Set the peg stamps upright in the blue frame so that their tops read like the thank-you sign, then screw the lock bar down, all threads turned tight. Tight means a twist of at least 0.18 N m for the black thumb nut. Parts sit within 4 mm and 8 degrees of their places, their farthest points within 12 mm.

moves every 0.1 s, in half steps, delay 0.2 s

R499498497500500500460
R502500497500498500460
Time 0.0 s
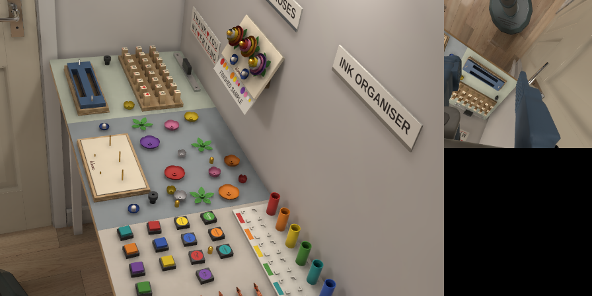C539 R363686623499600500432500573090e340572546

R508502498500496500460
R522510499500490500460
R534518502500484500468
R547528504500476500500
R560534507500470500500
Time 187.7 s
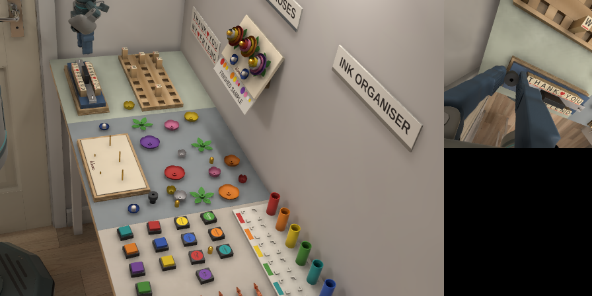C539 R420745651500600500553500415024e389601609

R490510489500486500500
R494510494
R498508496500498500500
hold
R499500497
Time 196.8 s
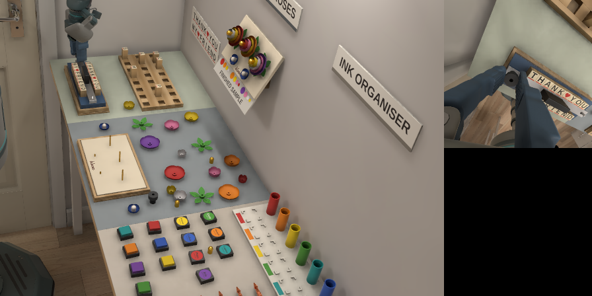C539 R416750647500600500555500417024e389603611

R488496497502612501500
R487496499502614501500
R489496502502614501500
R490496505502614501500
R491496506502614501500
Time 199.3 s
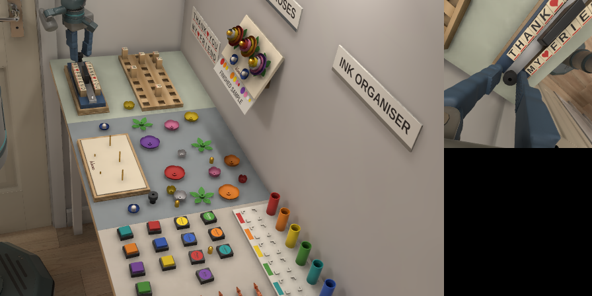C539 R412750647500600500437500422031e387601611

R513498494498392499500
R513498499500394500500
R512498500500404500500
R508498503500418500500
R503500502500440500500
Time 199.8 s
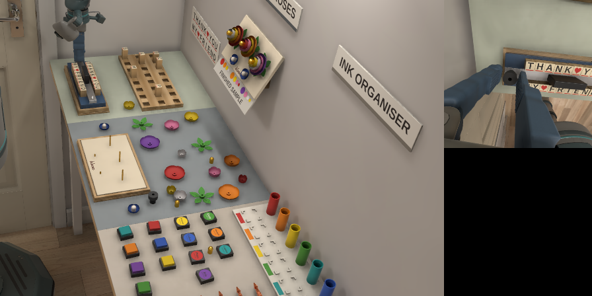C539 R416750646500600500527500404031e389602610

R501500503500462500469
R500500500501482498500
hold
hold
R499496497500506500500
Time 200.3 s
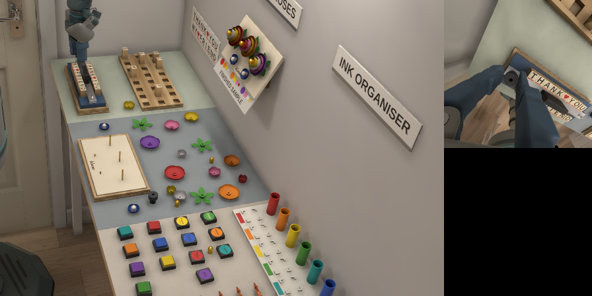C539 R416750647500600500562500422025e390603610

R498496496500530500500
R493496496500560500500
R492496495502588501500
R489496495502604501500
R488496497502612501500
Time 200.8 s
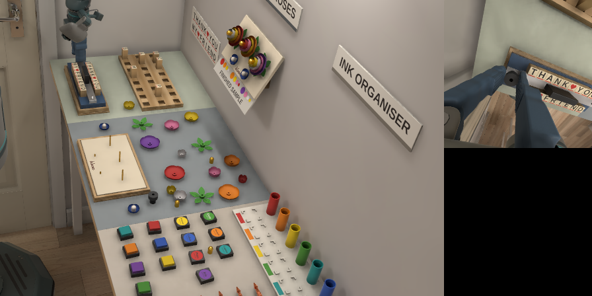C539 R416750647500600500537500407024e389602611

R488496500502614501500
R489496502502616501500
R490496505502616501500
R491496506502614501500
R493496507503610499500
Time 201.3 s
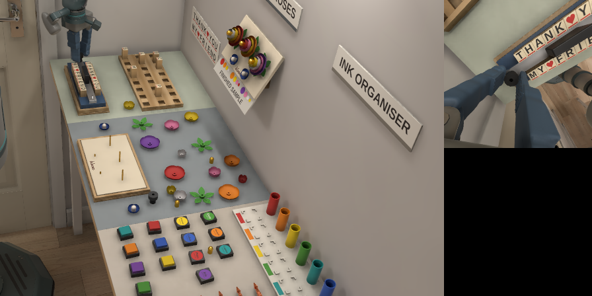C539 R413750647500600499440500420024e388602611

R496496507503598499500
R497496505503580499510
R499496502503546499507
hold
hold
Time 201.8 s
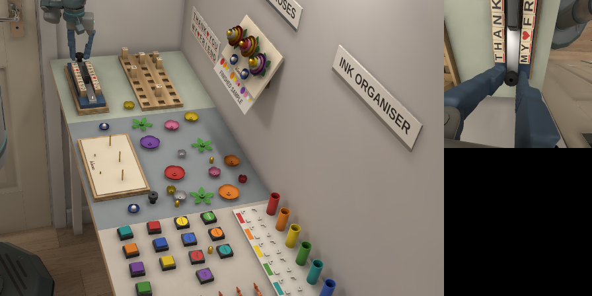C539 R411750649500600499400500492024e387602612

R499498497500496500500
R499496494500472500500
R496494491500444500500
R499494487500418500500
R502496485500402500500
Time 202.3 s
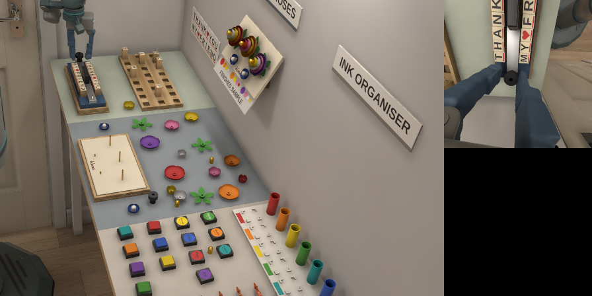C539 R411750649500600500402500482031e387602612

R509498486500396500500
R510498488500394500500
R511498490500394500500
R511498493498394499500
R512498496498394499500
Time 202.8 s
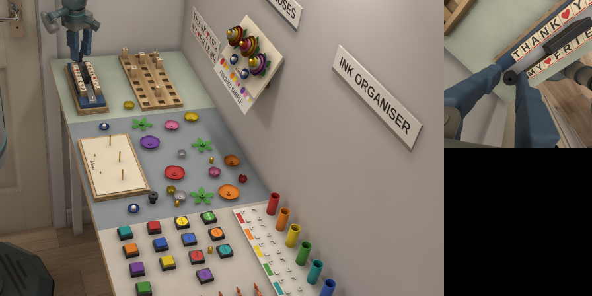C539 R413750646500600500452500412031e388601610

R513498499500396500500
R512498500500404500500
R508498503500418500500
R503500502501440498500
R501500503501462498469
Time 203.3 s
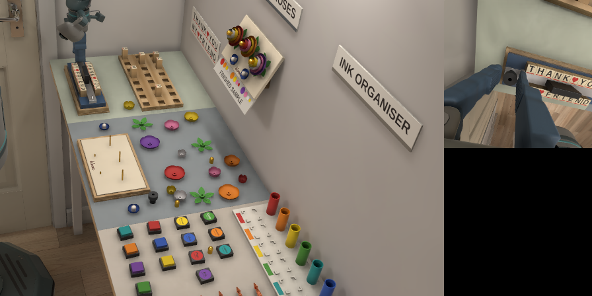C539 R416750646500600500540500408031e389602610

R500500500500482500500
hold
hold
hold
hold
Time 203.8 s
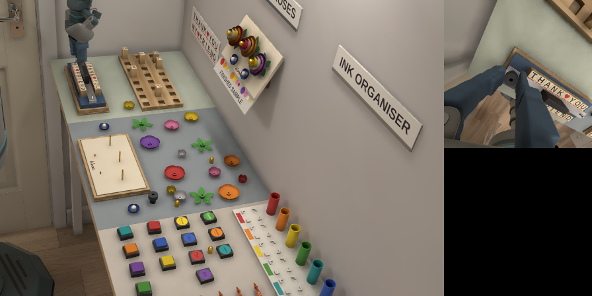C539 R416750647500600500561500421024e390603610

R499498497500506500500
R498498496500530500500
R493498496501558498500
R490498496501586498500
R489498495502604501500
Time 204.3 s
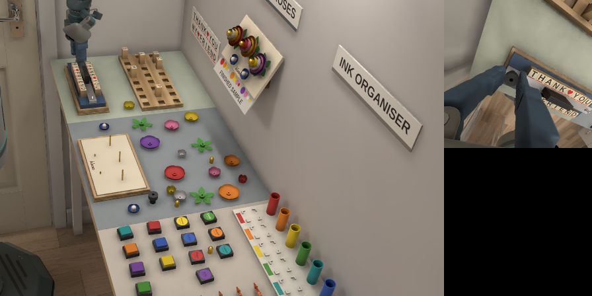C539 R416750647500600500549500413024e390603611

R489498498502612501500
R488496500502614501500
R489496502502614501500
R490498505502614501500
R491498506502614501500
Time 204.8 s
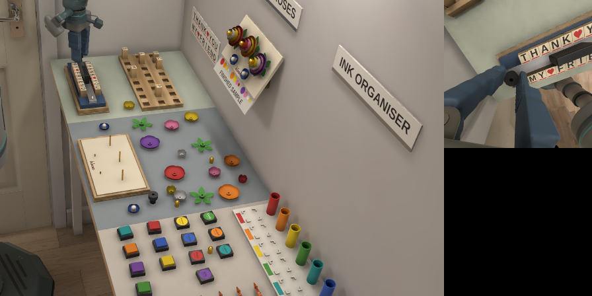C539 R413750647501600499458500409024e388602611

R493498507503610499500
R496498507503598499500
R497496505503578499500
R499496502503546499500
hold
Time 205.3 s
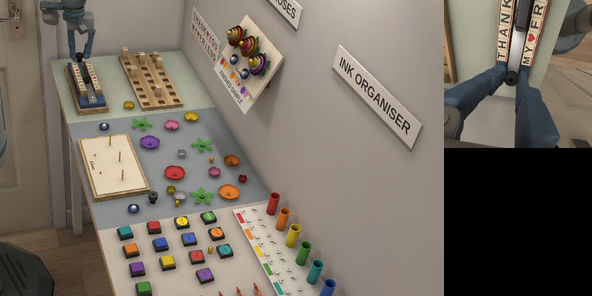C539 R412750649500600499402500482024e387602612

hold
hold
R499496497500500500510
R499496497500500500507
hold
hold
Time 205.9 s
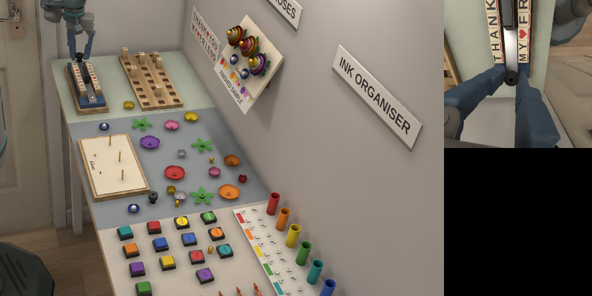C539 R411750650500600500400500495024e387603612

R499496494501486498500
R496494491501458498500
R498494489500430500500
R501496487500410500500
R506498487500400500500
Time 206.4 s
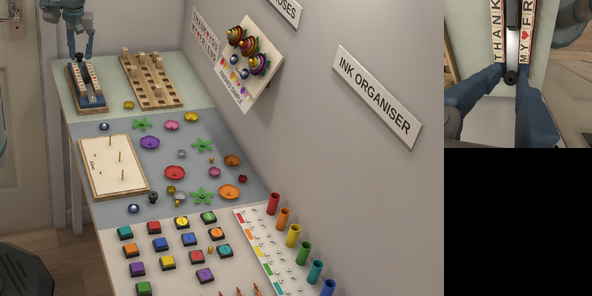C539 R411750649500600500402500482031e386602612

R509498486500394500500
R511496490498394499500
R513496491498394499500
R513498494500394500500
R512498496500394500500
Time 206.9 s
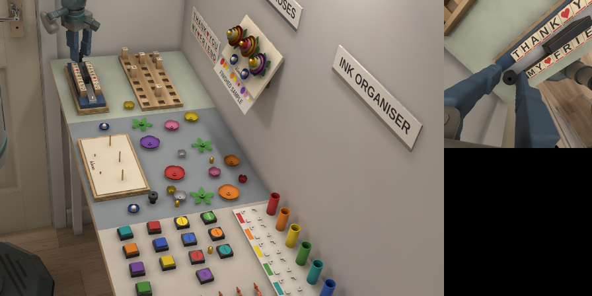C539 R413750646500600500452500412031e388601610

R512498500498400499500
R510500504498410499500
R505502503500430500500
R502500501500452500500
R500498500500474500469
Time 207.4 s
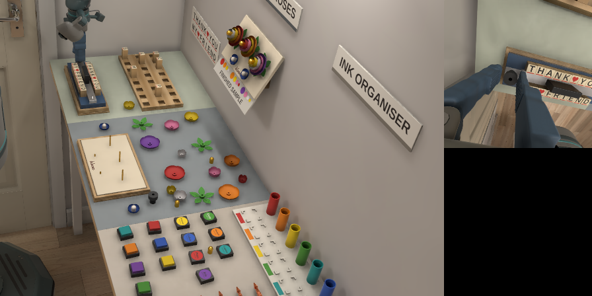C539 R416750647500600500539500408031e389602610

R500498500500490500500
hold
hold
hold
hold
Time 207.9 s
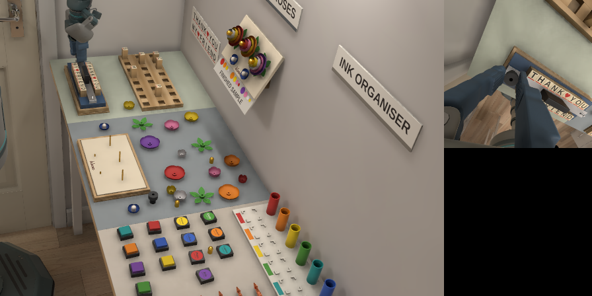C539 R416750647500600500560500420025e390603611

R499498497503516499500
R495498497503544499500
R493498496502574501500
R490498496502596501500
R489498498502610501500
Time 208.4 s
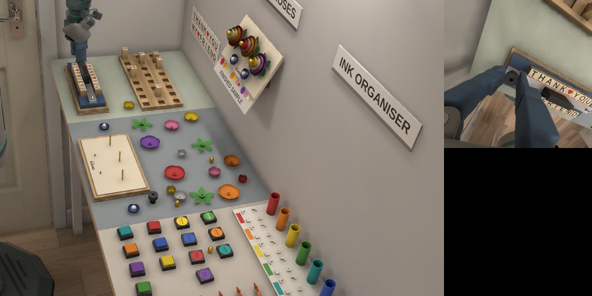C539 R416750647500600500548500412024e389602611

R488498500502614501500
R489498502502614501500
R491498504502614501500
R491498506502614501500
R493498507503614499500
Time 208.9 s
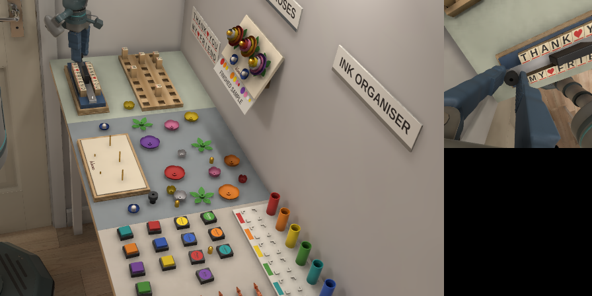C539 R413750647500600499458500409024e388602611

R496498507503606499500
R497498505503590499500
R498498503503562499510
R498498499503530499507
R499498497
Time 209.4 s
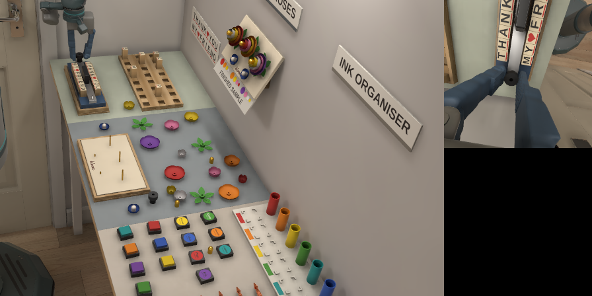C539 R412750649500600499402500482024e387603612

hold
R499496494500484500500
R497494493500458500500
R498492489500432500500
R501494487500410500500
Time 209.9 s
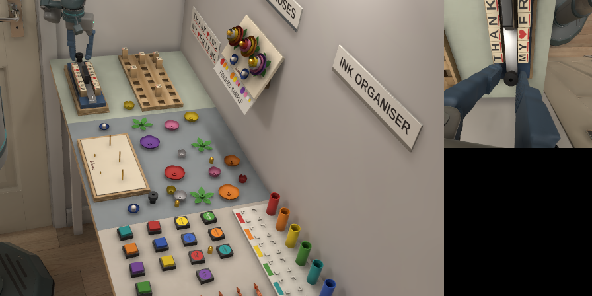C539 R411750649500600500400500491031e387602612

R507496485500400500500
R509498486500396500500
R509498489500396500500
R510498492498394499500
R513496494498394499500
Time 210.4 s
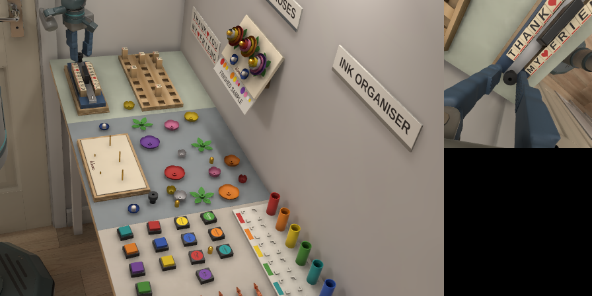C539 R412750647500600500435500424031e387601611

R514496497500396500500
R513498499500402500500
R509502501500410500500
R505502503500430500500
R502500504500454500500
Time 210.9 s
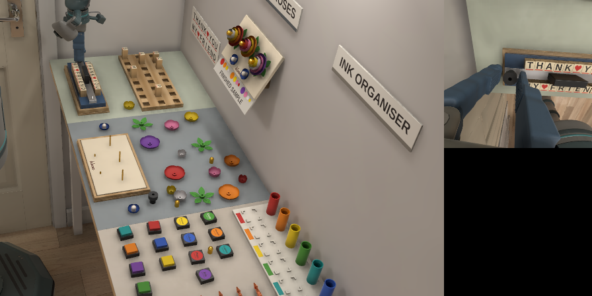C539 R415750646500600500523500403031e389602610

R502500501501474498469
hold
R498498499
R498496499500500500500
hold
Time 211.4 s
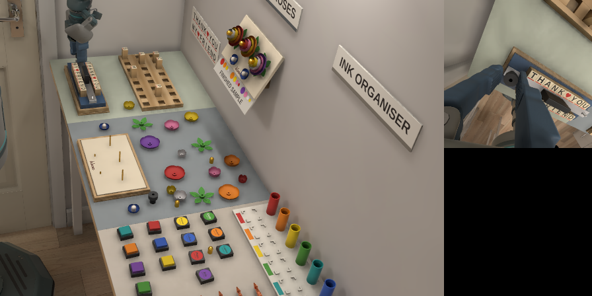C539 R416751647500600500558500419025e390603610

R499496497
R498496496500516500500
R495496497500544500500
R492496495500574500500
R489496495502596501500
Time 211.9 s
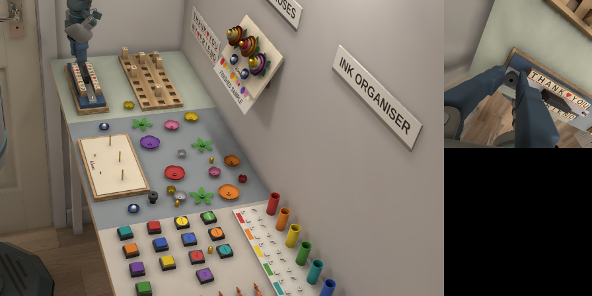C539 R416751647500600500555500416024e390603611

R488496497502606501500
R487496499502610501500
R487496501502612501500
R488496504502612501500
R491496506502612501500
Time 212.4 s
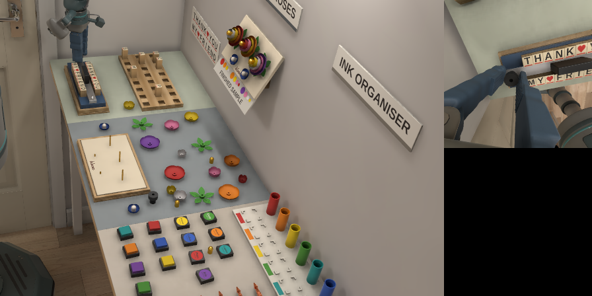C539 R414751647500600500475500403024e388602611

R493496507503612499500
R493496507503604499500
R496496507503588499500
R497496505503560499500
R499496502503530499500
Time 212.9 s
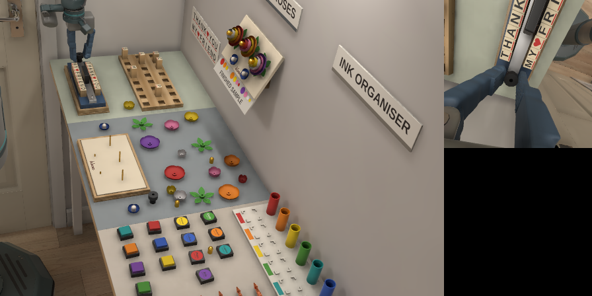C539 R412751649500600499405500468024e387602612

hold
R499496497500500500500
hold
hold
R499496497500500500510
R499496497500500500507
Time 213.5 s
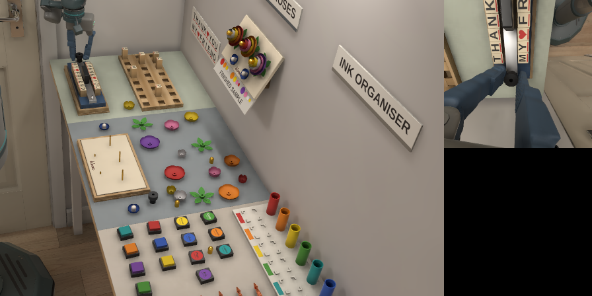C539 R411751649500600500400500495024e387603612

hold
hold
R499496497500484500500
R497494493500458500500
R498492489500432500500
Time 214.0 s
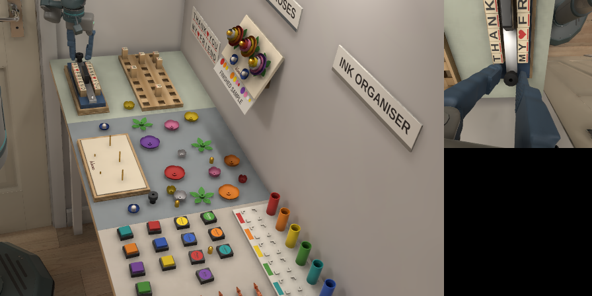C539 R411751650500600500400500494031e387602612

R501494484500412500500
R507496485500402500500
R509498486500398500500
R509498489500396500500
R510498492500396500500
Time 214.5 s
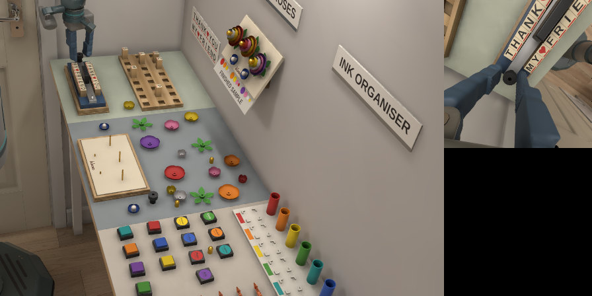C539 R412750647500600500428500431031e387601611

R513498494500396500500
R514498497499396497500
R513498499499402497500
R508500503500412500500
R505502503500430500500
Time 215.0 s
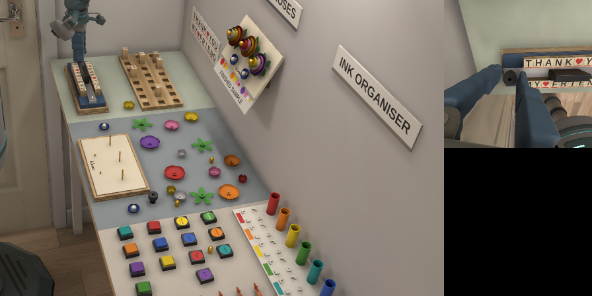C539 R415750646500600500513500401031e389602610

R503502502500452500500
R500500500500474500469
hold
hold
hold
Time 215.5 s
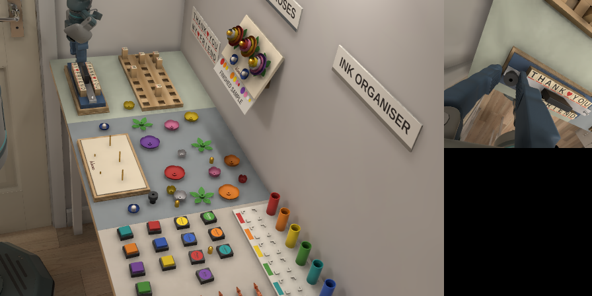C539 R416751647500600500556500417030e390603611

hold
hold
R499496497500516500500
R496496495500542500500
R493496496501572498500
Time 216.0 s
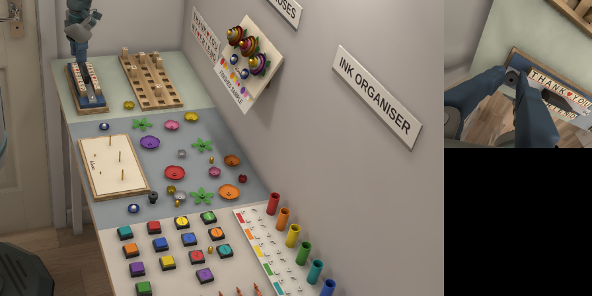C539 R416751647500600500555500417024e390603611

R490496496503594499500
R489496498502606501500
R488496500502610501500
R489496502502610501500
R491496504502612501500
